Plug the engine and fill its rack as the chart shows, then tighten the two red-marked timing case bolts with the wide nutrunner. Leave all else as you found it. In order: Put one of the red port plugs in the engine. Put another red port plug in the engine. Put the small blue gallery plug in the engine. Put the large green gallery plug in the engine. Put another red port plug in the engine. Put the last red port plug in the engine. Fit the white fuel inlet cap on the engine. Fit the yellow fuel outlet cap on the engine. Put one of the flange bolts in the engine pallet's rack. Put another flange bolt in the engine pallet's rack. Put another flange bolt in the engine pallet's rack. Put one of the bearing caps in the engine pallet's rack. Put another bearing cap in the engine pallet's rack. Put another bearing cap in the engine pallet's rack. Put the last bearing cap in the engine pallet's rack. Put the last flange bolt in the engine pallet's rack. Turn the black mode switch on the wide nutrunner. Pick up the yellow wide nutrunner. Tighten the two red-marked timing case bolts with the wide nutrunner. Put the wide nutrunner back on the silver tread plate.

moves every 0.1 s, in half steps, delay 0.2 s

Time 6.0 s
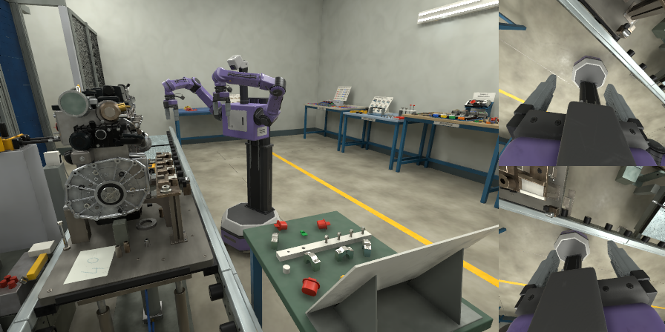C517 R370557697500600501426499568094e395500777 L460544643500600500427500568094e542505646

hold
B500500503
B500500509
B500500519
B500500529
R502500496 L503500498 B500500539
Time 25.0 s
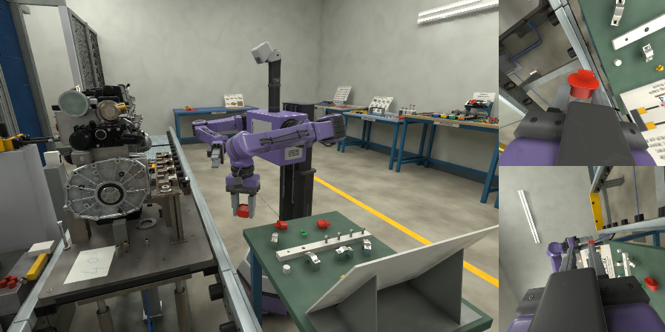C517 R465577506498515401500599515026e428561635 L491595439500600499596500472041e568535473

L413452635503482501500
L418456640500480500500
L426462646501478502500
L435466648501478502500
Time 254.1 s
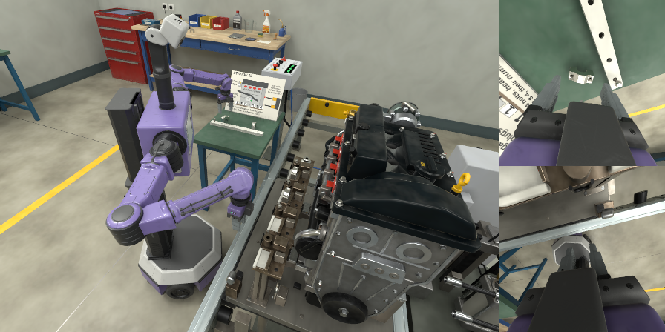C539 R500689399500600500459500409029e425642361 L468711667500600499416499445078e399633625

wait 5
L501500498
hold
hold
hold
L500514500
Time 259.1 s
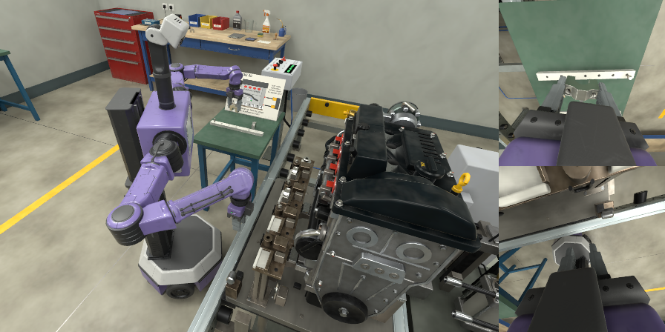C539 R500689399500600500459500409029e425642361 L487681620500600501423500564059e403631626

L534454416498584499500
L532456420500584500500
L534460423500584500500
L534462423500584500500
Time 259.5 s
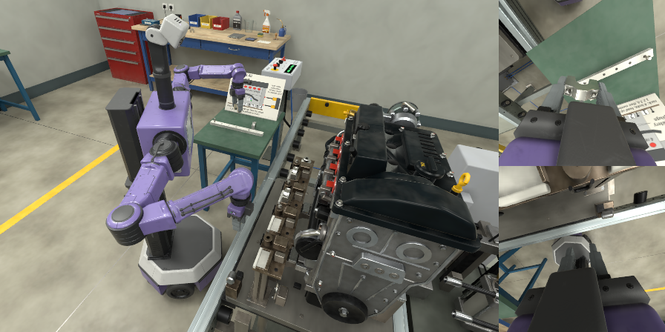C539 R500689399500600500459500409029e425642361 L491674609500600500454500589059e410633628

L537464426500586500500e583520500
Re501492498 L539466427500586500500e584514496
Re501492498 L539470427500586500500e584506491
L540472427500584500500
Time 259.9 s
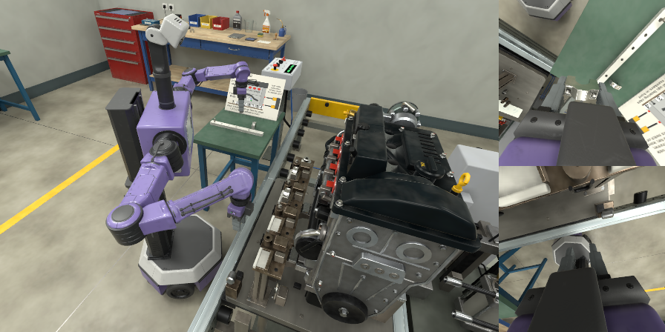C539 R500689399500600500459500409029e425642361 L498668595500600500505500600059e425638628

L542474428500584500500
L547476427500584500500
L549480426500584500500
L550484424500584500500
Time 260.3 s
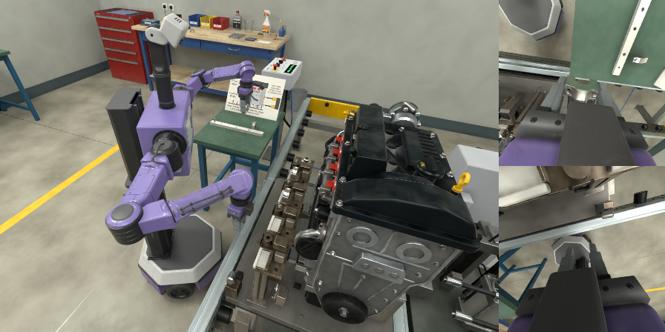C539 R500689399500600500460500409029e425641361 L503664585500600500543500590059e435638627

L552486425500584500500
L552488425498582499500
L551490429498578499500
L543492439498564499500
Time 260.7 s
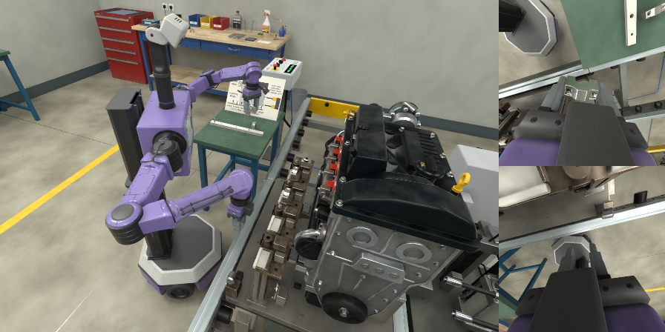C539 R500689399500600500459500409029e425641361 L513661572500600500582500557059e452636621

L531494454501548498500
L518496472501528498500e528498482
hold
hold
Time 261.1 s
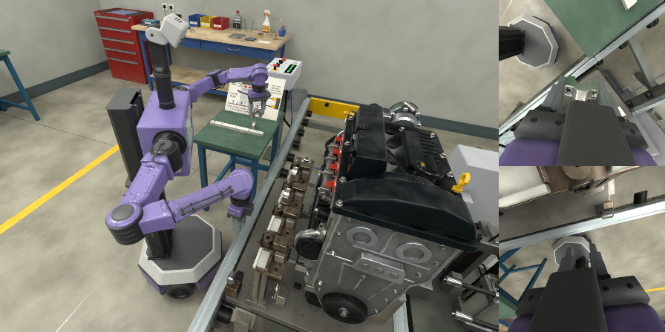C539 R500689399500600500459500409029e425641361 L518660564500600500596500530059e460633617

hold
hold
B500500499
B501500494
B502500483
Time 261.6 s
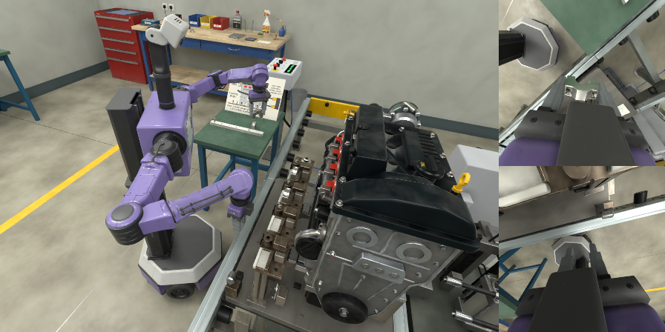C539 R500689399500600500459500409029e425642361 L519660563500600500596500528059e460634616

B503500470
R499500497 L501500496 B505500457
L501498496500502500500 B506500447
B507500437
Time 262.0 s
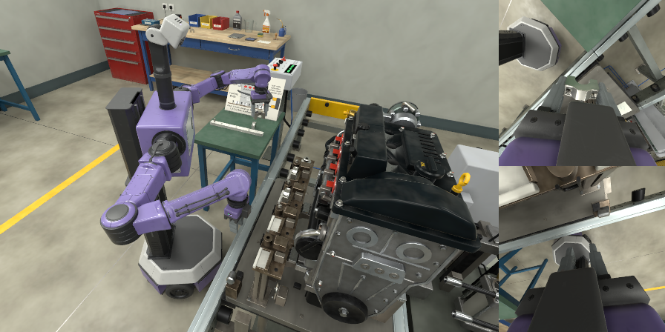C539 R497689396500600500456500410029e420642361 L522660559500600500597500524059e466634614

R499500497 L501500498 B508499429
B509499423
L501500498 B510499419
R498502499 B510499417
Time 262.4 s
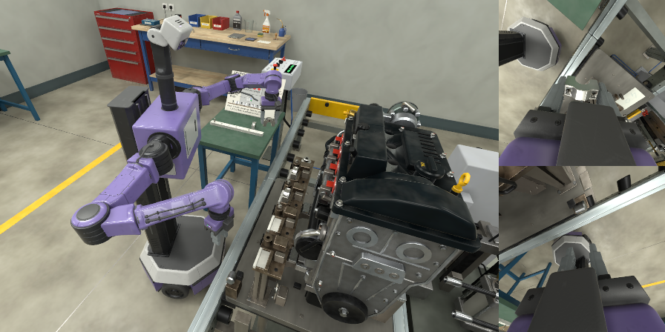C539 R481689382500600500441500419029e400642361 L535660539500600500600500506059e489634603

L501498498 B510499417
B509499419
B509499423
B509499429
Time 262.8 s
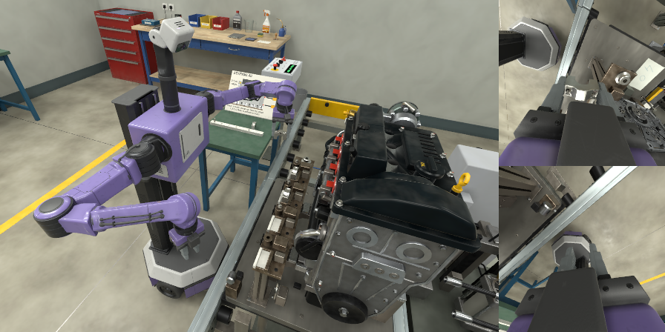C539 R455689367500600500422500437029e368642369 L547660504500600500598500480059e522634575

B508500438
R502498501 L499500502 B506500448
B505500458
L499498504 B504500470
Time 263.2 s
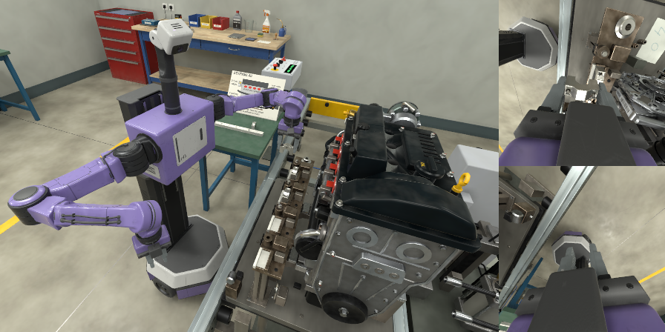C539 R433689361500600500412500453029e349642379 L550660477500600500592500462059e538634553

R502500501 L501498504 B502500484
R504500499 L502500505
hold
hold
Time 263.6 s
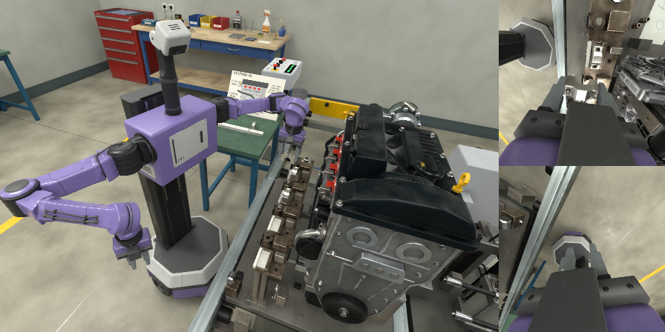C539 R424689359500600500408500460029e343642382 L549660467500600500589500455059e542634546

hold
L499500497500498500500
hold
R499500502 L500498500
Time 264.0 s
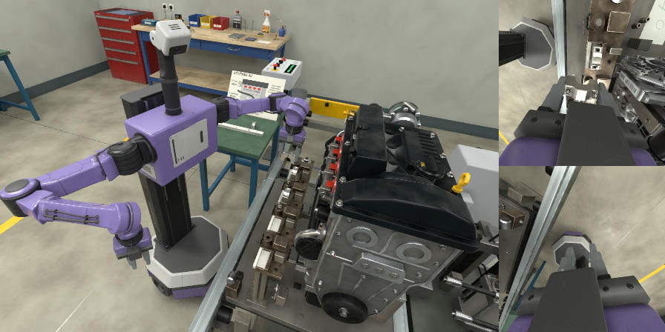C539 R425689360500600500408500460029e344642382 L550660468500600500589500455059e542634547

hold
hold
hold
L500500489500506500500
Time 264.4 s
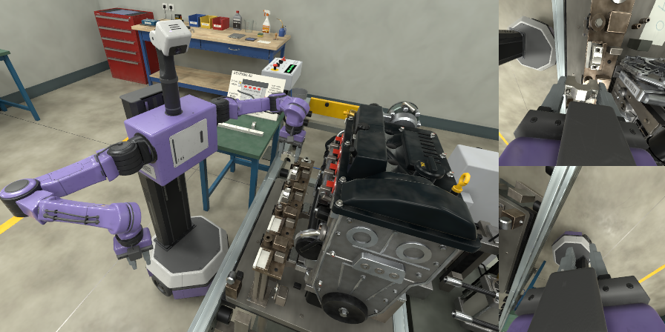C539 R425689360500600500408500460029e344642382 L550660468500600500590500456059e542634547

L501500479500514500500
L501502456500528500500
L501502437500542500500
L499504413500556500500
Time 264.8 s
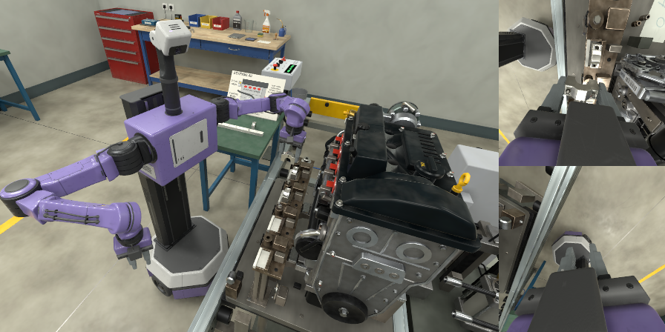C539 R425689360500600500408500460029e344642382 L550660465500600500587500450059e542634544

L496504397498568499500
L492506385498574499500
L487508381498576499500
L482508377498578499500e489488386
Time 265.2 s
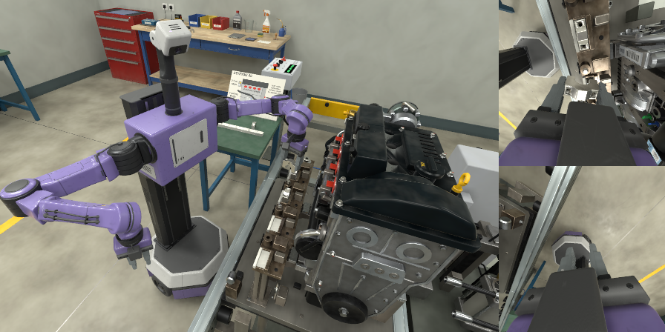C539 R425689360500600500408500460029e344642382 L549661451500600500566500425059e544631531

L476510377498578499500
L469512377498578499500
L464514375499578497500
L455516374498578499500
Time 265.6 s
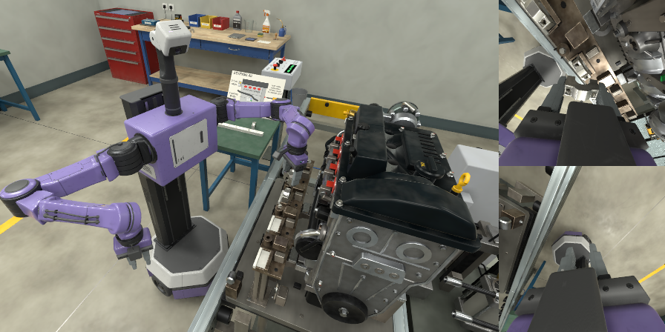C539 R425689360500600500408500460029e344642382 L547663434499600500535501406059e542629517

L450516376498576499500
L449516387498570499500
L453516399498562499500
L461512423498550499500
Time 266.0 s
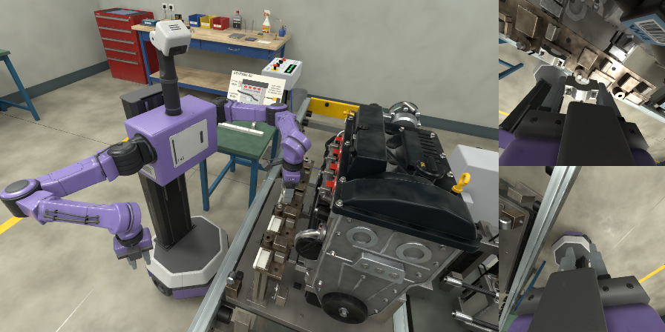C539 R425689360500600500408500460029e344642382 L541665415500600501494501400059e536627499

L471508443498536499500
L482504468498522499500
L491502484
hold
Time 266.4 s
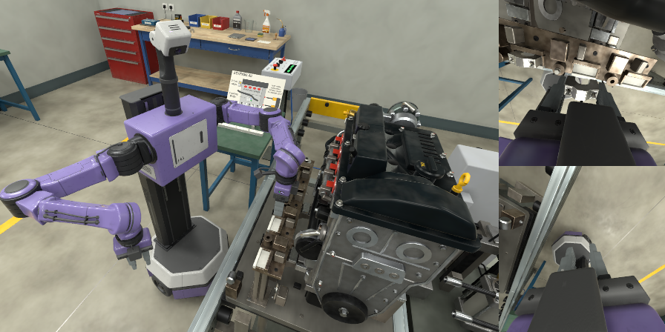C539 R425689360500600500408500460029e344642382 L534667402500600500467500406059e527626484

hold
hold
L500514500
L500534500
L502560501e511540504
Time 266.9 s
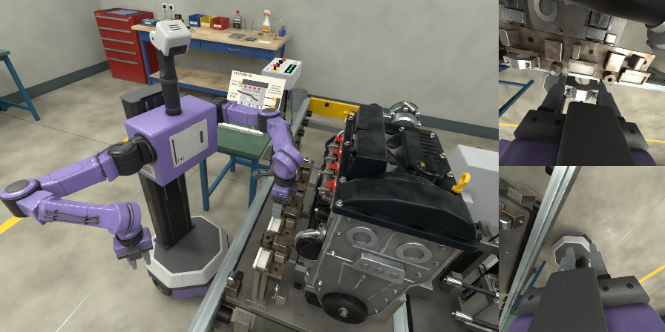C539 R425689360500600500408500460029e344642382 L534667401500600500465500406059e527626484

L502576501e512550502
L500576500
L499566502
L497546501
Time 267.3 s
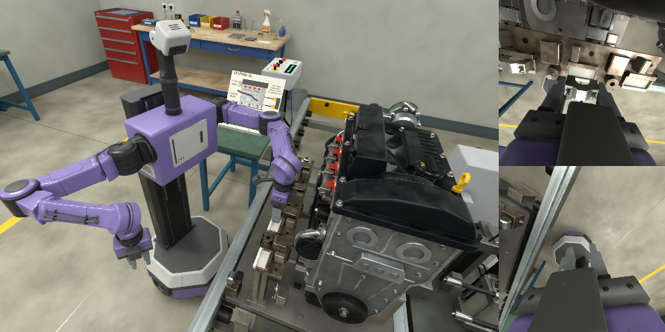C539 R425689360500600500408500460029e344642382 L534676401500600500465500406059e528632484

L499530502
L500516500
hold
hold
